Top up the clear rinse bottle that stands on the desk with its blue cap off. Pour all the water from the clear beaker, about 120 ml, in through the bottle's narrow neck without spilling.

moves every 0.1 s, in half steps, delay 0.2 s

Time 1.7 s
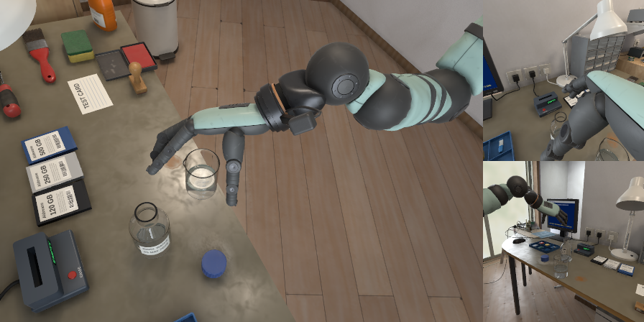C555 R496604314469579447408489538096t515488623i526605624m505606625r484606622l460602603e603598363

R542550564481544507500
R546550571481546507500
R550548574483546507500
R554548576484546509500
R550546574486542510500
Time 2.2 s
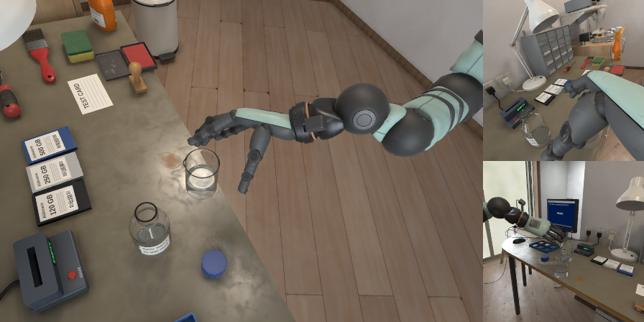C555 R506617332442566451433496574096t515488623i526605624m505606625r484606622l460602603e619605371

R543544565488538510500
R527536545492528509500
R506530521497516506500
R495518505
R496506499
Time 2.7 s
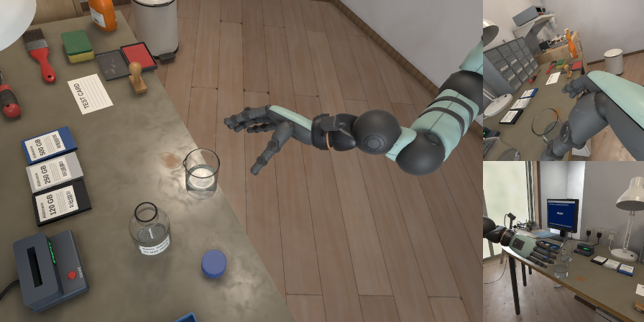C555 R517628349423555467461500592096t515488623i526605624m505606625r484606622l460602603e629608378

R500502500500500500500
R500500500
hold
R492506499t500503501i500497501m500496500r500496500l501497501
R480518497t500505501i500495501m500495500r500495500l501497502
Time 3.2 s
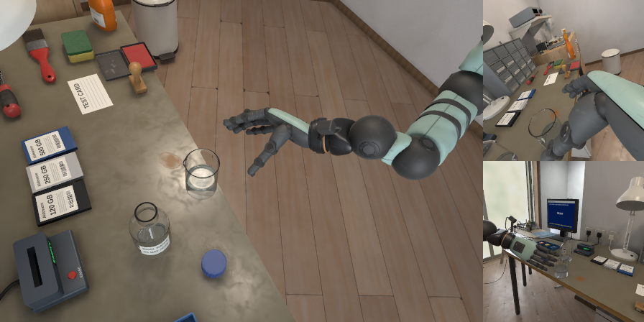C555 R516629350422554469462500593096t515488623i526605624m505606625r484606622l460602603e629608377

R467532492500502500500m500495500r500495500
R457546490t500504501i500496500m500496500r500496500
R449552487t500509502i500496501l501498501
R451554487t500502500i500499500r500499500l500501500
R458548486t500505501i500498501m500499500l500498501
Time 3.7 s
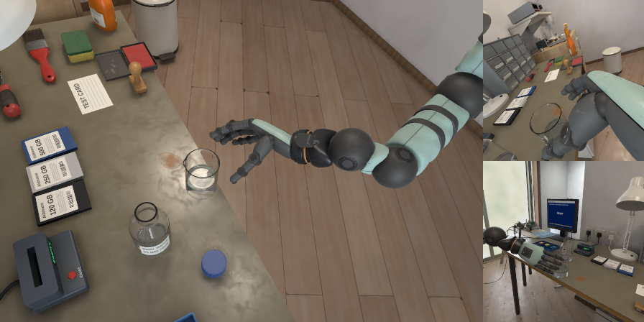C555 R508638348422554469463500593091t515494624i525599626m505600625r484600622l461599605e625607374

R466538488t500510501i500495501m500497500
R475528492t500497499i500501499m500499500
R485518493i500502499
R492510499m500501500
Rm500501500
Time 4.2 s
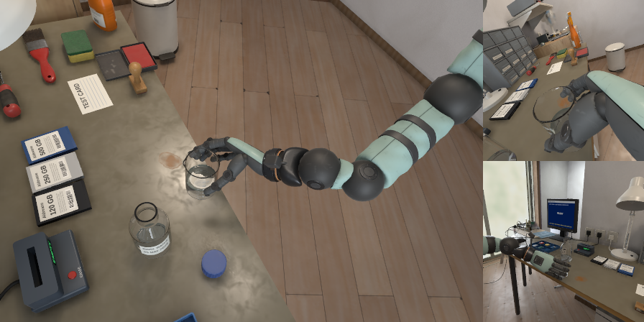C555 R498648345422554469463500593081t515500625i525596626m505598625r485599622l461597606e615603368

R500500500
hold
Rt500501500
Rt500505500i500496500m500496500r500496500l501497501
Rt500506500i500495500m500495500r500495500l501496502
Rt500506500m500495500l501496502
Rt500506500i500496500m500495500r500495500l501496502
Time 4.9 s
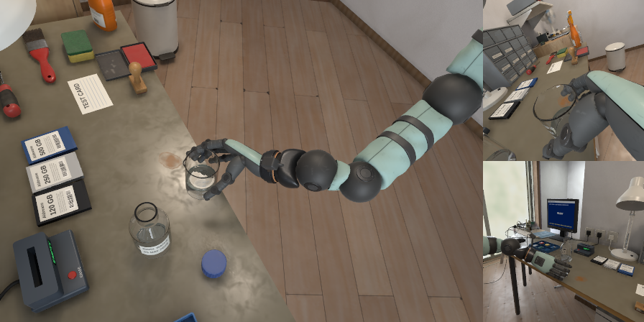C555 R497649345422554469463500593086t515496624i525597626m505598625r485599622l462596606e614603367

Rt500506500i500496500m500495500r500495500l501496501
Rt500506500i500495500m500495500r500495500l501496501
Rt500505500i500496500m500495500r500495500l501496500
Rt500505500i500496500m500495500r500495500l500498499
Rt500505500i500495500m500501500r500495500
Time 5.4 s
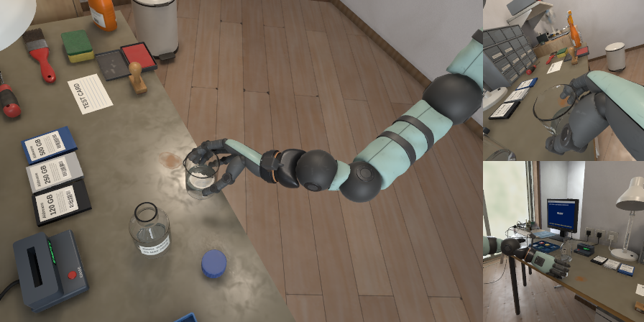C555 R497649345422554469463500593069t515506624i524590626m505590625r485590622l464585610e614603367

Rt500501500i500501500m500499500r500495500
Rt500514499i500494500m500496499r500499500l500500499
Rt501528496i499487499m500492499r500497500
Rt502537493i499482499m500490499r500496500
hold
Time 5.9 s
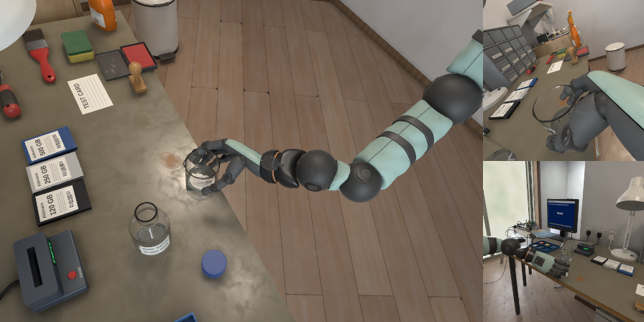C555 R497649345422554469463500593064t515508624i524587626m505588625r486586622l464583609e614603367

Rt503536492i499481498m500488498r500495500l500498500
hold
hold
hold
R502500500
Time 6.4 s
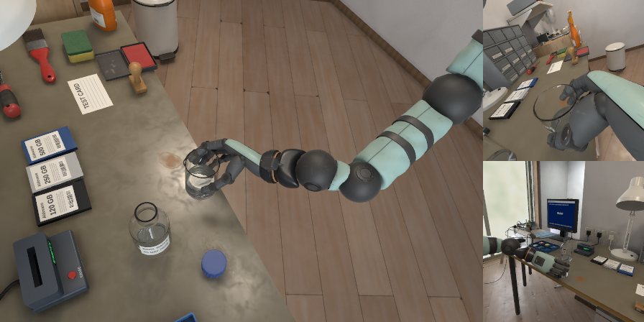C555 R497649345422554469463500593061t515511624i524586625m505587625r486586622l465581609e614603367

R500492500
R498480500
R486458500500498498500
R472440497501492494500
R446428493504484490500
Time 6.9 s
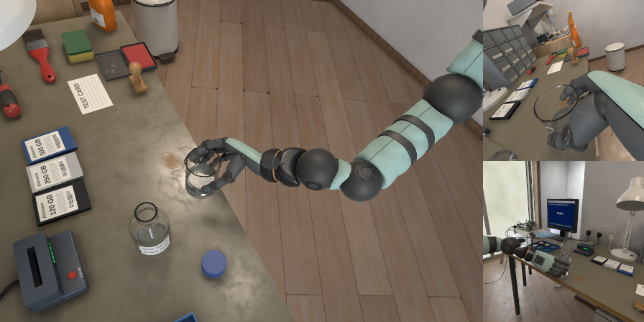C555 R497647345422555469463500593061t515511624i524586625m505587625r486586622l465580609e614603367

R424428491508474489500
R409432486510466488500
R412442482515460486500
R418452480517456487500
R430464482519456487500
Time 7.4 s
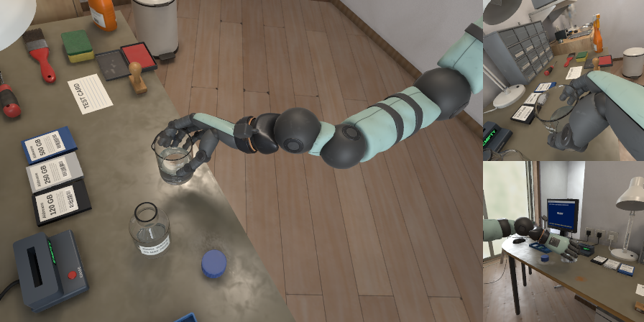C555 R482630342434563459446499584061t515511624i524586625m505587625r486586622l465580609e605600367

R444474484519456485500
R456480484519458485500
R468484486519458485500
R478488486521456485500
R488492488521458485500
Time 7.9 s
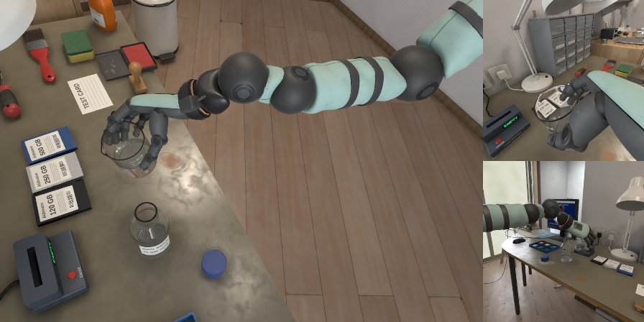C555 R465622337463578450417496556061t515511624i524586625m505587625r486586622l465580609e587591370

R496494487519458485500
R504494490521458485500
R509494494521458485500
R516496491521458485500
R519496493520460487500
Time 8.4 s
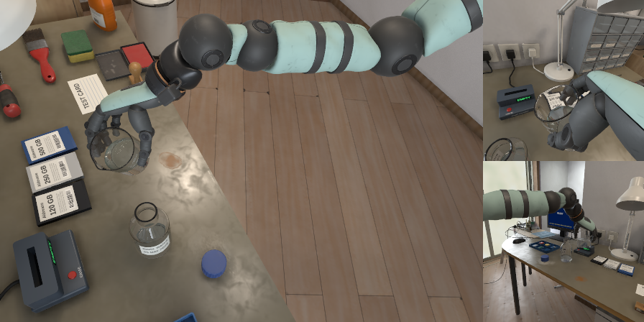C555 R464620334494591459402502519061t515511624i524586625m505587625r486586622l465580609e574581373

R521494494518464489500
R521494494516466491500
R520494491514470492500
R516496491511476494500
R514498490509480494500
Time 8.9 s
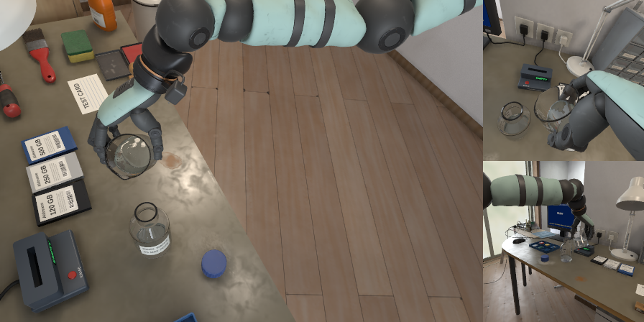C555 R470619333516596478402512483061t515511624i524586625m505587625r486586622l465580609e565572375

R512500490507484495500
R508502489504490499500
R506506491502496498500
R503504494502498498500t503538491i498479498m500486499l500499500
Rl501498500
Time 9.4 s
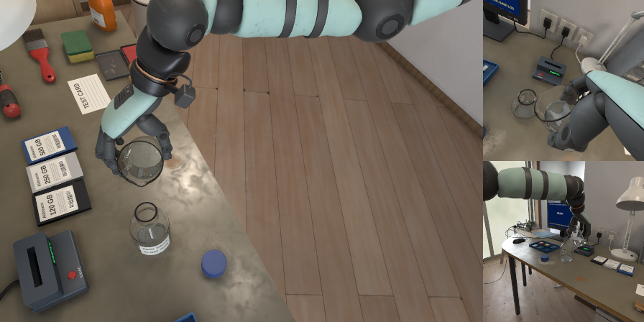C555 R474619330523597489407518468061t515511624i524586625m505587625r486586622l465580609e562567374

hold
hold
hold
hold
hold
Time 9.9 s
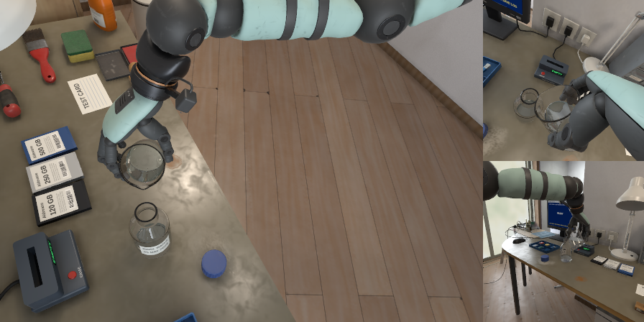C555 R474620330524597490407519467061t515511624i524586625m505587626r486586622l465578609e562567373

hold
hold
hold
hold
hold
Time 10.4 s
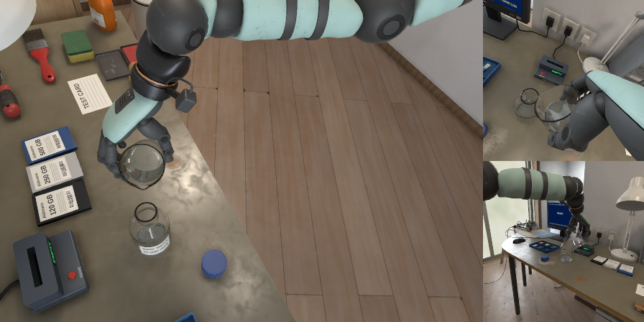C555 R474620330524597490407519467061t515511624i524586625m505587626r486586622l465578609e562567373

hold
hold
hold
hold
hold
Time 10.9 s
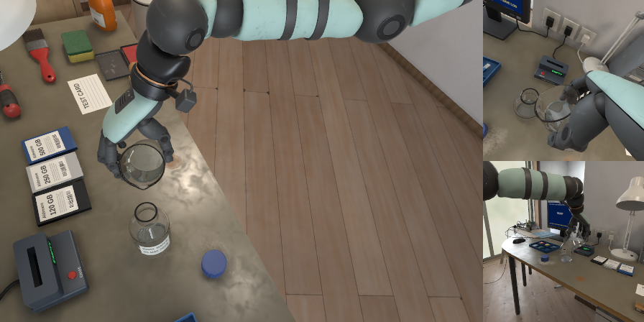C555 R474620330524597490407519467061t515511624i524586625m505587626r486586622l465578609e562567373

hold
hold
hold
hold
hold
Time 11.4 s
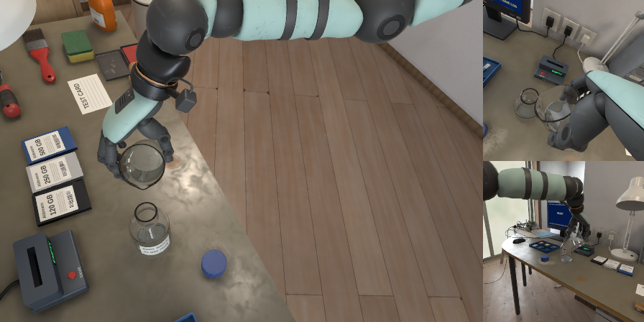C555 R474620330524597490407519467061t515511624i524586625m505587626r486586622l465578609e562567373

hold
R495504493510496502500
R495508485520490503500
R496508479524488504500
R495510485526488505500
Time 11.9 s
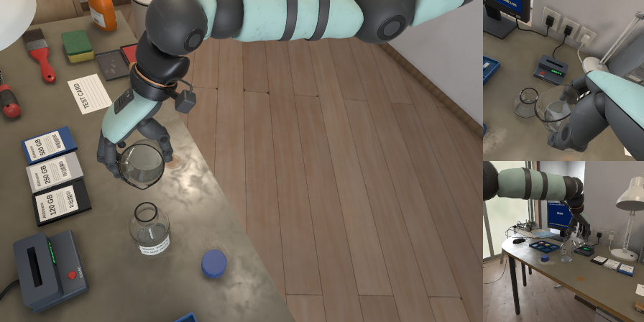C555 R474620330523597493408520467061t515511624i524586625m505587626r486586622l465578609e562567372

R497508485524488504500
R498506486520490503500
R497502491518492503500
R497498493513492504500
R497494495511492504500
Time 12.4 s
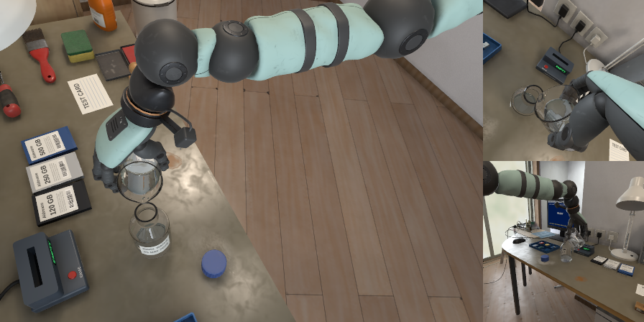C555 R473623326520597515411525462061t515511624i524586625m505587626r486586622l465578609e563563359

R498496498512494502500
R495494495510494504500
R497496495510494504500
R498496498510494504500
R497494493510494504500
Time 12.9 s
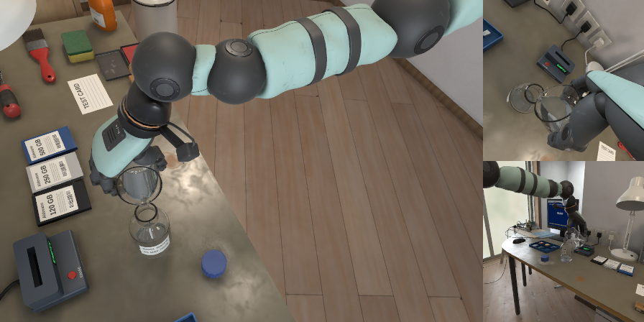C555 R472623325516595527413526459061t515511624i524586625m505587626r486586622l465578609e563558353

R499498496510494504500
R499496496508494503500
R498496498508494503500
R499496496510492504500
R497496493510492504500
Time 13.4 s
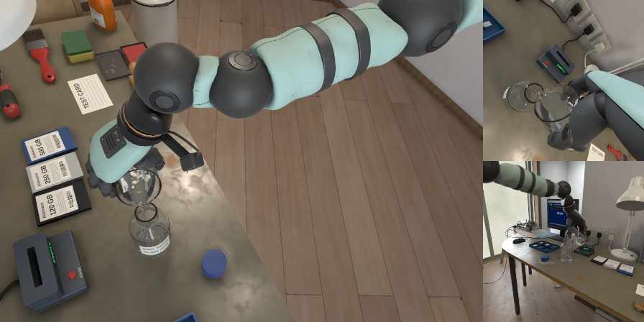C555 R472622325511593535414527456061t515511624i524586625m505587626r486586622l465578609e562554349

R499498496510494504500
R496496497508494503500
R499498496508494503500
R499496496509494506500
R499496494509494506500
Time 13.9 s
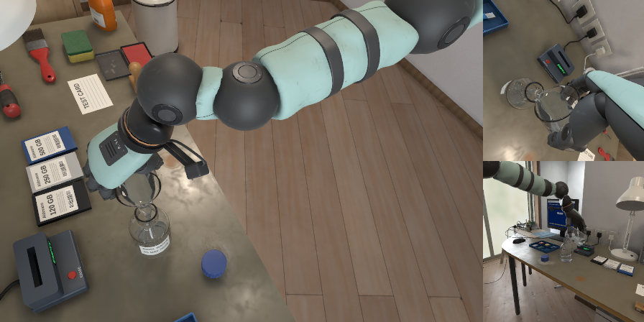C555 R471621324506590543416528453061t515511624i524586625m505587626r486586622l465578609e562550346

R501498496508494503500
R499496496508494503500
R501498494508494503500
R499496494507494505500
R499496496509494506500
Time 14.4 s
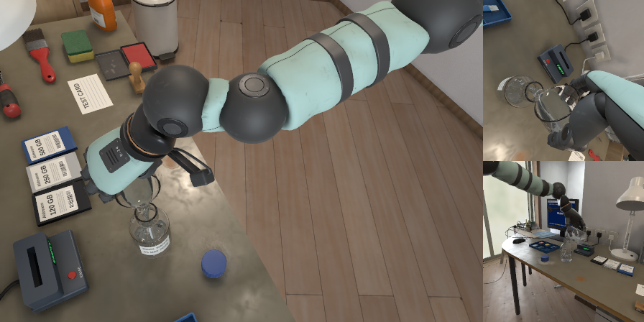C555 R471621323500586550418529450061t515511624i524586625m505587626r486586622l465578609e563548343

R499498496509494506500
R499496494507494505500
R501498496508494503500
R501498496507492505500
R499496496507492505500
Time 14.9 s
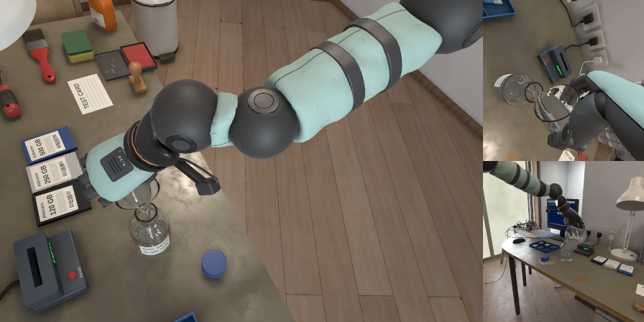C555 R470620322492582556420528448061t515511624i524586625m505587626r486586622l465578609e564546340

R505502497510494504500
R497494493509494506500
R499496494507494507500
R505502497507494505500
R501498496507494505500
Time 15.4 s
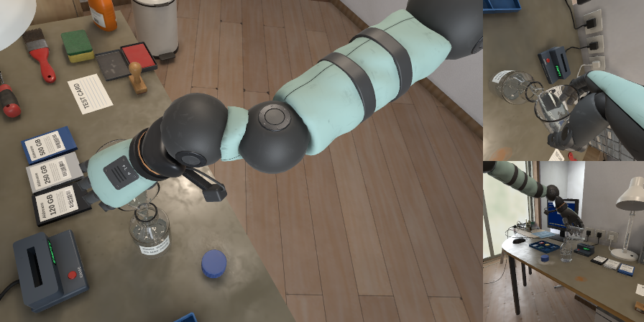C555 R470619321485577562422529445061t515511624i524586625m505587626r486586622l465578609e565546338

R499496496507494505500
R503500496507494505500
R503500494507494507500
R501498494507494507500
R503500496507494505500
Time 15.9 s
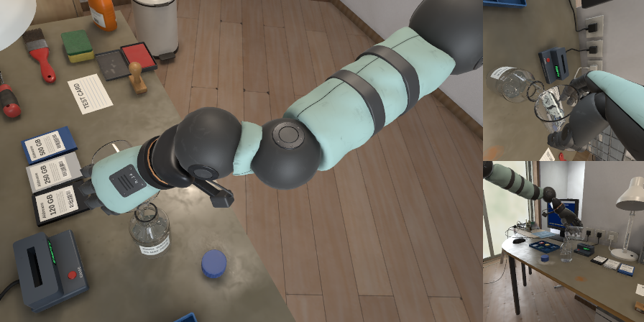C555 R470619320477572566424529442061t515511624i524586625m505587626r486586622l465578609e568551337

R501496496509492508500
R501498494509492508500
R503500494509492508500
R501498494508492510500
R503502496507494505500
